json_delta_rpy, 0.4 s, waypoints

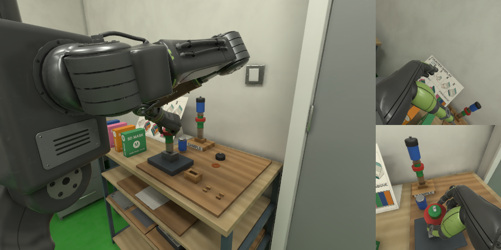R 460 -83 972, 48 39 -79, 63 -78 0, 31, tips 17 15 124, 15 78 125, 6 44 63, -10 42 56, -22 42 51. L 429 299 1220, 53 -81 -25, -84 -54 -3, 96, tips 15 12 123, 21 -106 124, 4 -106 125, -13 -107 122, -28 -104 102. Base. Camera -175 -440 1213, 88 38 -29, 39 -92 -1

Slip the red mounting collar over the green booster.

{"right": {"position": {"x": 0.1, "y": 0.2, "z": -0.8}, "rotation": {"roll": -0.6, "pitch": 0.2, "yaw": -0.5}, "grip": 0.63, "thumb": {"thumb_x": -1.8, "thumb_y": -22.7, "thumb_z": 0.5}, "index": {"index_x": -0.1, "index_y": 26.6, "index_z": -1.1}, "middle": {"middle_x": 0.0, "middle_y": 1.0, "middle_z": 8.5}, "ring": {"ring_x": 0.1, "ring_y": -0.6, "ring_z": 5.2}, "little": {"little_x": 0.7, "little_y": -1.3, "little_z": 5.0}}, "left": {"position": {"x": 0.3, "y": -0.4, "z": 0.0}, "rotation": {"roll": 0.0, "pitch": 0.0, "yaw": -0.3}}, "base": {"forward": -0.4, "left": 0.1, "turn_left": 0.0}}
